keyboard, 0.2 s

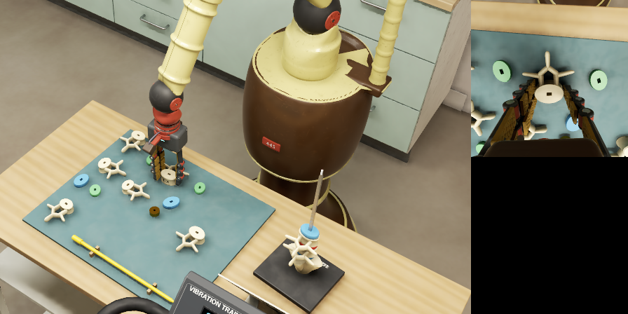R -107 1382 1276, 1 100 1, 88 0 -47, 47. Base. Camera 1417, 4 72 70, 100 -5 0

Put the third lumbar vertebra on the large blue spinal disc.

> r8 x5
